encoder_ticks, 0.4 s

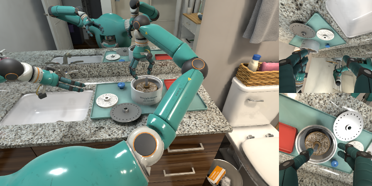R joints 148 88 -88 85 -67 112 110, 502 -358 173, -3 1 -100, -21 98 1, 63, tips 0 -40 145, 12 39 147, -12 39 146. L joints 149 72 -85 121 -80 43 125, 486 -33 189, 38 -69 -62, 83 54 -9, 92, tips 0 55 146, 12 -54 147, -12 -54 147. Torso joints 316. Base. Camera -184 -130 581, 77 -24 -59, -30 -95 -1
3726,3048,1047,3020,1286,3326,3296,63,0,-40,145,12,39,147,-12,39,146,3739,2870,1083,3419,1139,2533,3466,92,0,55,146,12,-54,147,-12,-54,147,316,0,0,2048

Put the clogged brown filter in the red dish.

3697,3050,1043,2960,1234,3307,3214,63,0,-41,145,12,39,147,-12,39,146,3739,2870,1083,3419,1139,2533,3466,92,0,55,146,12,-53,147,-12,-54,147,316,0,0,2048
